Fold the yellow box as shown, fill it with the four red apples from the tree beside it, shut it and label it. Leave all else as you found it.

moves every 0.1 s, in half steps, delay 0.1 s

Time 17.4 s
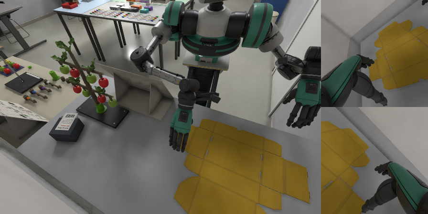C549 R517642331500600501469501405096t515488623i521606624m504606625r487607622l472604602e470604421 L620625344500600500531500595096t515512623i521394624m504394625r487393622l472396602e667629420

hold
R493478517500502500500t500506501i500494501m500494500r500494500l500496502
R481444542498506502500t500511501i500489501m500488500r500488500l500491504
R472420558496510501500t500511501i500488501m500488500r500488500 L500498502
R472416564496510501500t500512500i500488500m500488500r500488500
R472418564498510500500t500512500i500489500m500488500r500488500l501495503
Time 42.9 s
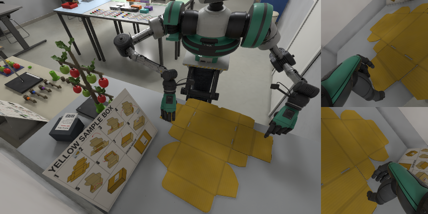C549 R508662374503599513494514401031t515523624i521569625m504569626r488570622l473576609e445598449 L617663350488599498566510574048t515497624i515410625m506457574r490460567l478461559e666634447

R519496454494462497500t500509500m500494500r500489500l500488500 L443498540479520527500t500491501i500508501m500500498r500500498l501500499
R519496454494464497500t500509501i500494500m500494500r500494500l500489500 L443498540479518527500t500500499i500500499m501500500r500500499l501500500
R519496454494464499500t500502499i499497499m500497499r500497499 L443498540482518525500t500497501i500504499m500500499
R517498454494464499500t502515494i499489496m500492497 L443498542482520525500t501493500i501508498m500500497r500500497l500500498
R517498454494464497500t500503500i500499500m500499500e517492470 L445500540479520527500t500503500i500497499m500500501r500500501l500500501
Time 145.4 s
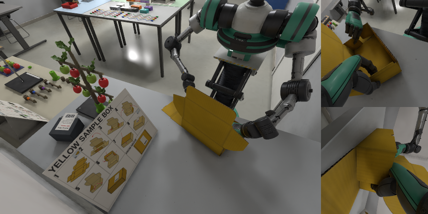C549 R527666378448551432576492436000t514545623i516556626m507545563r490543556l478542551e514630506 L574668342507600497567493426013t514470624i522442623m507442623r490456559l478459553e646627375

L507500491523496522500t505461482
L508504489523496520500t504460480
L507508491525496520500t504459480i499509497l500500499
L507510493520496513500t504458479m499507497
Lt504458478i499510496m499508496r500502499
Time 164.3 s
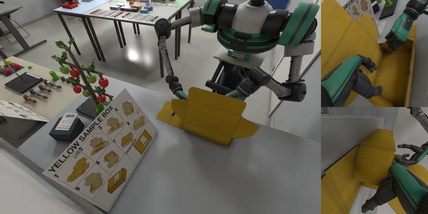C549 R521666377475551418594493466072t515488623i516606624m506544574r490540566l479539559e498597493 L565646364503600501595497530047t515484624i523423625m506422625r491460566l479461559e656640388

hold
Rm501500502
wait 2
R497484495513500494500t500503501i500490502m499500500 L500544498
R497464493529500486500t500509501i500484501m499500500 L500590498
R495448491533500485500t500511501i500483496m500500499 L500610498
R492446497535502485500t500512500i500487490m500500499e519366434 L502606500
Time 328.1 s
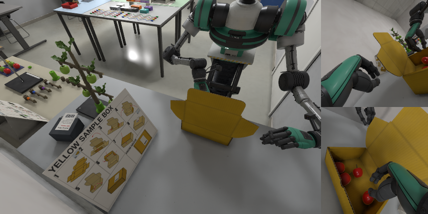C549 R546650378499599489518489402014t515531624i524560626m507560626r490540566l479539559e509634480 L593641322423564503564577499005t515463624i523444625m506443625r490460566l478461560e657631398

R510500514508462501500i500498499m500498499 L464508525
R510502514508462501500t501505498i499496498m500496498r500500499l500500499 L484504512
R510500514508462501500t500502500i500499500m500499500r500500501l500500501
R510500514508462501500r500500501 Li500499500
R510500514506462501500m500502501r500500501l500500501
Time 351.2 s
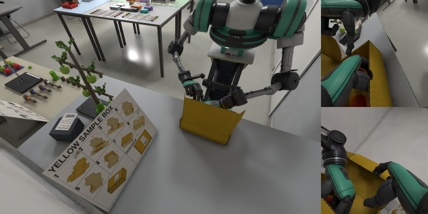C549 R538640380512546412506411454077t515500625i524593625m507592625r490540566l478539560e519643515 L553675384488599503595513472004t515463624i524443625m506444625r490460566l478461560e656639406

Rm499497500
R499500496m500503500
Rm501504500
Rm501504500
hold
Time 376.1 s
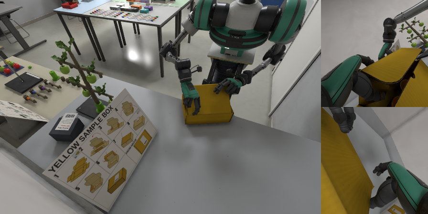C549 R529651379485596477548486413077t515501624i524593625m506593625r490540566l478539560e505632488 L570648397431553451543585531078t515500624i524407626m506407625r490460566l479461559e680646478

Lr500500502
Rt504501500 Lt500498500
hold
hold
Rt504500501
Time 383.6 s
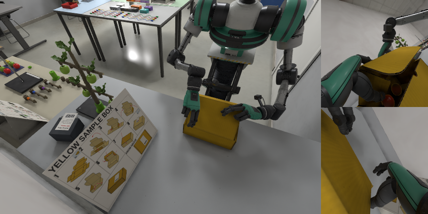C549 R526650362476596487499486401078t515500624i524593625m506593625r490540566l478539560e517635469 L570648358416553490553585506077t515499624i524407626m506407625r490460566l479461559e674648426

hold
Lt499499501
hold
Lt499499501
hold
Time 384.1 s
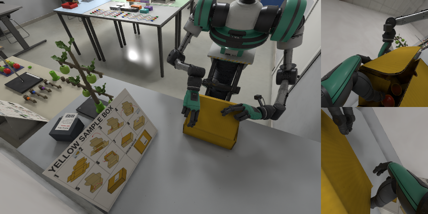C549 R526650362476596487499486401078t515500624i524593625m506593625r490540566l478539560e517635469 L570648358416553490553585506077t515500624i524407626m506407625r490460566l479461559e674648426

Rt504502500
Lr499500501
hold
Lt500498500
Lt501498500
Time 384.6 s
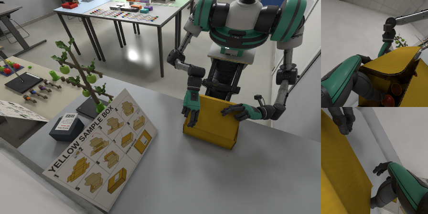C549 R526650362476596487499486401077t515501624i524593625m506593625r490540566l478539560e517635469 L570648358416553491553585506078t514500624i524407626m506407625r489460566l479461559e674648426

Rt504501501
hold
Lr501499501
hold
Lt502498501
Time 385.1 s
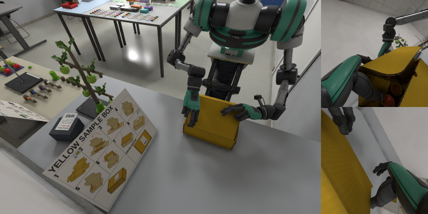C549 R526650362476596487499486401078t515500625i524593625m506593625r490540566l478539560e517635469 L570648358416553490553585506078t514500624i524407626m506407625r489460566l479461559e674648426

hold
hold
Lt501498500
hold
Rt505503500
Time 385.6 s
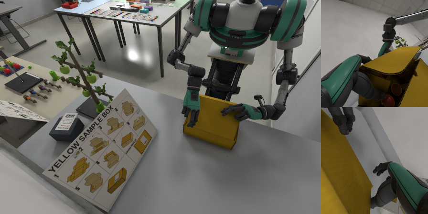C549 R526650362476596487499486401078t515500625i524593625m506593625r490540566l478539560e517635469 L570648358416553490553585506077t515500625i524407626m506407625r490460566l479461559e674648426

hold
hold
hold
R491498505t502505500i500495500m500496500 Lt500498500
R480488511t500506500i500493500m500495500
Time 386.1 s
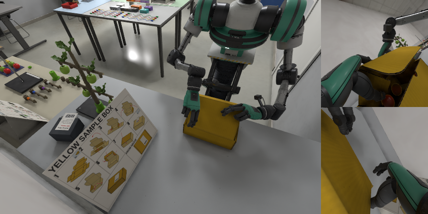C549 R526650362476596487499486401077t515501624i524593625m506593625r490540566l478539560e517635469 L570648358416553490553585506077t515500625i524407626m506407625r490460566l479461559e674648426

R479452517t499506500i500493500m500495500
R489414520t498504500i500495500m500495500
R516404525499500494500t499503500m500498500 Lt500499500r500501500
R540414531498500486500t500512500i499494501m500494500r500501498l501500498
R561434534499500482500t500502500i500499500m500499500r500501500l501500500 Lt499499500
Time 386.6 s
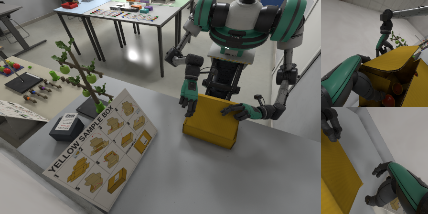C549 R524636367477596486499485401062t515508624i524584625m506586625r490540566l478539560e513632469 L570648358416553491553585506077t516499624i524407626m506407625r490459567l479461559e675648426

R575454536499500482500t500498500i500501500m500499500r500500501
R587480536499500484500l500500501
R597502538499500484500t500497500 Lr500501499
R600512536500500486500
R594512533500500486500 Lt499498500
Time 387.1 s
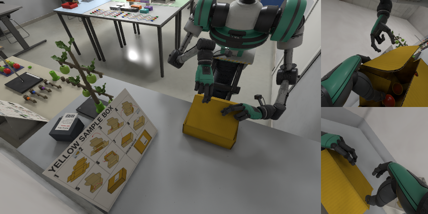C549 R548627377494598484496483401060t515509624i524584625m506585625r490540566l479539560e521636467 L570648358416553491553585506078t515500624i524407626m506407625r490460567l479461559e675648426

R560508520
R521502507
hold
hold
hold
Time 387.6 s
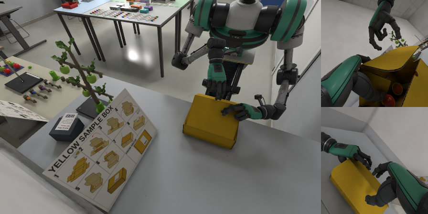C549 R559628381499599484495484401060t515509624i524584625m506585625r490540566l479539560e524638467 L570648358416553491553585506078t515500624i524407626m506407625r490460566l479461559e675648426

R500500500
R502500500
R504498503
hold
R502498502
hold
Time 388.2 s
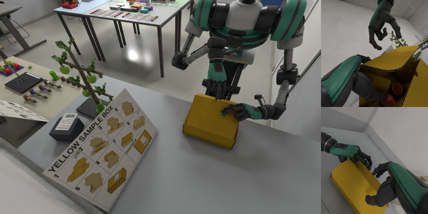C549 R559628381499599484495484401060t515509624i524584625m506585625r490540566l479539560e524638467 L570648358416553490553585506078t515500624i524407626m506407625r490460566l479461559e675648426

hold
hold
hold
Lr499501499
Lt499497501
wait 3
Lt499498500
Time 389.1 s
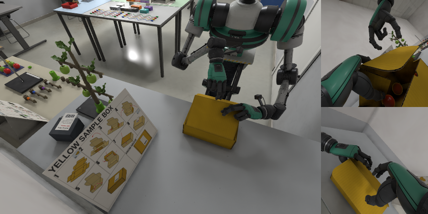C549 R559628381499599484495484401060t515509624i524584625m506585625r490540566l479539560e524638467 L570648358416553490553585506077t515499625i524407626m506407625r489460566l479461559e675648426

Lr501500500
Lt499499500
hold
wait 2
R499518496 Lt500499500
R497538493
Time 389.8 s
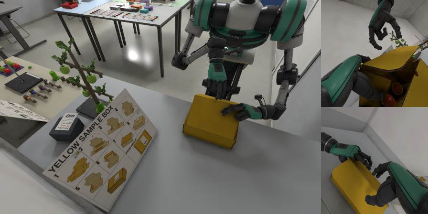C549 R559628381499599484496484401060t515509624i524584625m506585625r490540566l479539560e524638467 L570648358416553491553585506077t515499625i524407626m506407625r490460566l479461559e675648426

R495548491500498498500
R495544491 L502496500
R499526496500498500500 L514486498
L531474495
L546464493t500499500
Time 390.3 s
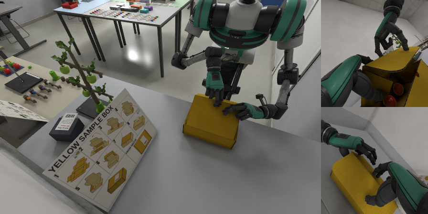C549 R559638379499599484497484401060t515509624i524585625m506585625r490540566l479539560e524641472 L572646358416553490553585506077t515500625i524407626m506407625r490460566l479461559e676647426

L554458490
L558456489e541482494
L554460490e539482494
R500500500 L533474493e523488496
Ri500499501 Lt500501500
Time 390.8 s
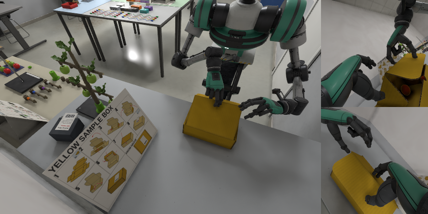C549 R559638379499599484497484401060t515509624i523585625m506585625r490540566l479539560e524641472 L586636355416553490553585506077t515499625i524407626m506407625r490460566l479461559e686643426

hold
hold
hold
Ri501498500 L486494484496506487500
L473486465492512472500
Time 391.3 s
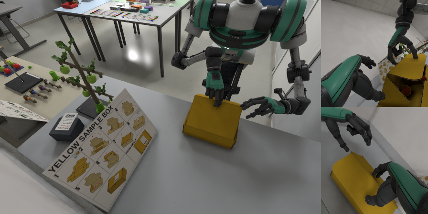C549 R559638379499599484497484401060t515509624i523585626m506585625r490540566l479539560e524641472 L586635355416554491554584506078t515500625i524407626m506407625r490460566l479461559e687643425

L468482456490512464500
Ri500499499 L470484459490512464500
L470484459490512464500
L470484461490512464500
L463492466489510466500
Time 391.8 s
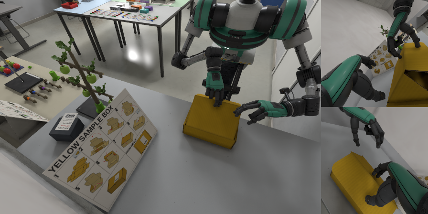C549 R559638379499599484497484401060t515509624i524584625m506585625r490540566l479539560e524641472 L578632344436577494577563490078t515500625i524407626m506407625r490460566l479461559e682631404

L456504473489512466500
L449516480489512466500
L444522485489512466500
L441526487487512466500
L439528486487512466500
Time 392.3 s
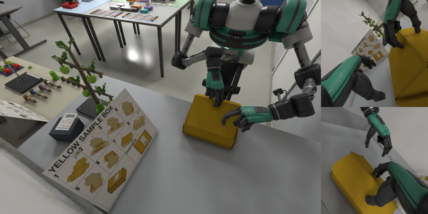C549 R559638379499599484497484401060t515509624i524584625m506585625r490540566l479539560e524641472 L566637338463592492591534475078t515500625i524407626m506407625r490460566l479461559e666619390

Ri499499501 L439528486489512466500
L441530489489510466500
L451538492491510470500
L464548498493508479500
L483566505496504489500
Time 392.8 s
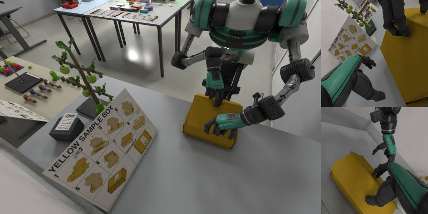C549 R559638379499599484497484401060t515509624i523584626m506585625r490540566l479539560e524641472 L552646335490599486593504463078t515500625i524407626m506407625r490460566l479461559e641608385

L498576510
L508556515
Ri501499499 L509524518
Ri501500499
L501500506
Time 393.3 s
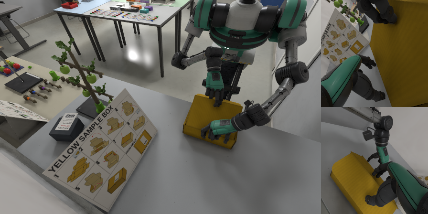C549 R559638379499599484497484401060t515509624i524584625m506585625r490540566l479539560e524641472 L552659338493598484593501462078t515500625i524407626m506407625r490460566l479461559e640613387

L500500502
hold
R500500500t500503500m500497500
R498502500490500500500t500509500m500492500 L501498504500496500500
R494504499478500500500t500503500i500499500m500495500 L503498507500492500500
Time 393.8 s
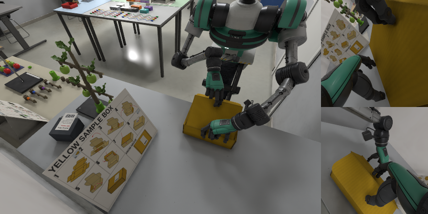C549 R558638379499598482497482402057t515511624i524584625m506582625r490540566l479539560e524642474 L552659338493598484593501463078t515500625i524407626m506407625r490460566l479461559e641613388

R494506501471502502500t500507500i499495501m500498500r500500499l500500499
R494506501469502501500t500506499i499494500r500501498l500500498
R494508499469500501500t500508499i499493500m500498499 L500500500
R494508497469500501500t500508499i500495499m500497499r500501498l500500498 Li500499499
R494508499469500501500t500506500i500496500m500497500
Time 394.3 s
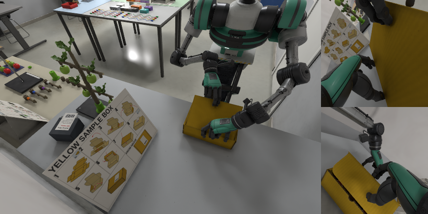C549 R557639378498591459496459409046t515517624i523579625m506578625r490541564l479539558e522645485 L553659339493598484594501466078t515500625i523407626m506407625r490460566l479461559e642614388

R496508499469500501500 Li501499499
R496508499471500502500
R496510497473500502500
R496508497482500501500
R498506500
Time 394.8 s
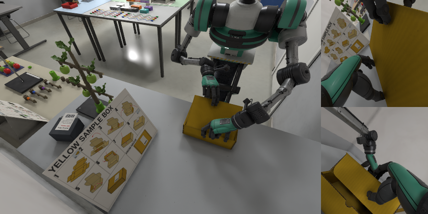C549 R556641377497578438497437422040t515521624i523576625m506576625r490541563l478539557e524648498 L553659339493598484594501466078t515500625i523407625m506407625r490460566l479461559e642614388

R500510502490500500500t500505499i500496499m500496499
R501520506486500500500i500496500r500500499
R502526511484500499500i500496500m500497500 Li501499501
R504526511482500501500t500504500i500495500
R504526511482500501500m500498500
